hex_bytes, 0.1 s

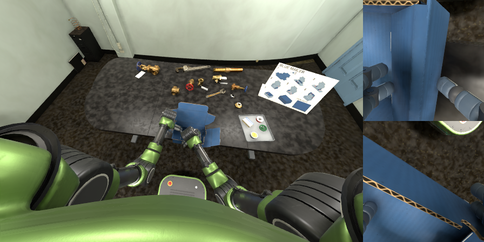R 69 869 329, -16 99 4, -85 -12 -52, 110, tips 0 -64 145, 12 63 147, -12 63 146. L -46 860 402, 40 91 -7, -90 41 17, 52, tips 0 24 146, 12 -49 147, -12 -41 147. Base. Camera 1644, 0 86 50, 100 0 0

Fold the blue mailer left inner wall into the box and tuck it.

8008008008008008003F18008008008008008008008008007FA8088007CD7FD7FFA688007F17E880082E800800827800800800800
